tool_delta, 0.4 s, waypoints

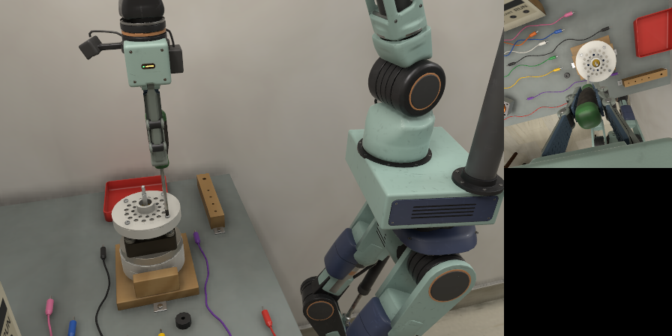R -155 349 658, 0 100 -1, -23 1 97, 26. Base. Camera 642, 0 51 86, 100 0 0

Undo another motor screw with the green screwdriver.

R499500502500500399474 B500500500
